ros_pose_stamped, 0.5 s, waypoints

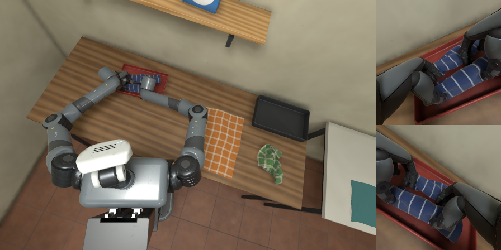R 663 31 33, -10 23 -97, 98 -12 -13, 44, tips 17 16 124, 26 77 124, 6 77 124, -13 40 67. L 678 141 33, -17 -20 -97, -98 13 14, 44, tips 17 -17 124, 26 -77 125, 6 -77 124, -13 -40 67. Base. Camera 16 -136 1146, 33 -10 -94, 1 -99 11
right_pose: {position: {x: 0.6627, y: 0.0309, z: 0.0325}, orientation: {x: -0.749, y: -0.650, z: -0.036, w: 0.121}}
right_gripper: {position: 0.0440}
right_thumb: {thumb_x: 0.0170, thumb_y: 0.0163, thumb_z: 0.1236}
right_index: {index_x: 0.0263, index_y: 0.0768, index_z: 0.1244}
right_middle: {middle_x: 0.0056, middle_y: 0.0767, middle_z: 0.1244}
right_ring: {ring_x: -0.0131, ring_y: 0.0403, ring_z: 0.0666}
left_pose: {position: {x: 0.6781, y: 0.1414, z: 0.0334}, orientation: {x: 0.657, y: -0.742, z: 0.019, w: 0.129}}
left_gripper: {position: 0.0438}
left_thumb: {thumb_x: 0.0168, thumb_y: -0.0166, thumb_z: 0.1237}
left_index: {index_x: 0.0263, index_y: -0.0771, index_z: 0.1246}
left_middle: {middle_x: 0.0056, middle_y: -0.0767, middle_z: 0.1244}
left_ring: {ring_x: -0.0131, ring_y: -0.0402, ring_z: 0.0667}
base: {forward: 0.0000, left: 0.0000, turn_left: 0.000}

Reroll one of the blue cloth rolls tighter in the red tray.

right_pose: {position: {x: 0.6623, y: 0.0309, z: 0.0410}, orientation: {x: -0.749, y: -0.651, z: -0.036, w: 0.121}}
right_gripper: {position: 0.0500}
right_thumb: {thumb_x: 0.0170, thumb_y: 0.0133, thumb_z: 0.1236}
right_index: {index_x: 0.0263, index_y: 0.0798, index_z: 0.1244}
right_middle: {middle_x: 0.0056, middle_y: 0.0797, middle_z: 0.1244}
right_ring: {ring_x: -0.0131, ring_y: 0.0403, ring_z: 0.0667}
left_pose: {position: {x: 0.6771, y: 0.1422, z: 0.0418}, orientation: {x: 0.657, y: -0.742, z: 0.019, w: 0.129}}
left_gripper: {position: 0.0498}
left_thumb: {thumb_x: 0.0168, thumb_y: -0.0136, thumb_z: 0.1237}
left_index: {index_x: 0.0263, index_y: -0.0800, index_z: 0.1246}
left_middle: {middle_x: 0.0056, middle_y: -0.0797, middle_z: 0.1244}
left_ring: {ring_x: -0.0131, ring_y: -0.0402, ring_z: 0.0662}
base: {forward: -0.0001, left: 0.0000, turn_left: 0.000}
